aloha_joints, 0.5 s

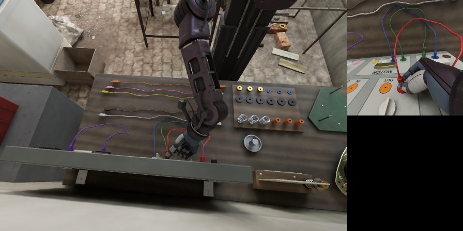R joints 92 31 -120 57 65 -55 -84, 685 -345 215, 66 -72 -24, -6 26 -96, 0, tips 13 30 104, 14 48 106, 5 38 53, -8 36 47, -19 35 42. Torso joints 789. Base. Camera 752 -312 739, -36 -6 -93, -9 100 -3
[1.613, 0.540, -2.103, 0.995, 1.133, -0.958, -1.468, 0.00, 0.013, 0.030, 0.104, 0.014, 0.048, 0.106, 0.005, 0.038, 0.053, -0.008, 0.036, 0.047, -0.019, 0.035, 0.042, 0.789, 0.000, 0.000, 0.000]

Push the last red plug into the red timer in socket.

[1.603, 0.523, -2.096, 0.957, 1.145, -0.951, -1.490, 0.00, 0.017, 0.055, 0.093, 0.018, 0.022, 0.093, 0.005, 0.038, 0.053, -0.009, 0.036, 0.047, -0.018, 0.035, 0.042, 0.789, 0.000, 0.000, 0.000]
